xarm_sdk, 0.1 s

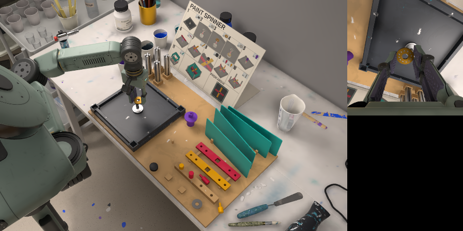R 593 157 129, 0 -1 -100, -47 89 -1, 32. Camera 146 -634 1195, 37 48 -80, 78 -62 -1
arm.set_servo_cartesian([592.5, 156.5, 128.8, -179.4, -0.5, -152.3])
arm.set_gripper_position(230)

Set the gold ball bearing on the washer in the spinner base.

arm.set_servo_cartesian([597.9, 177.7, 120.8, -180.1, -0.1, -151.9])
arm.set_gripper_position(175)
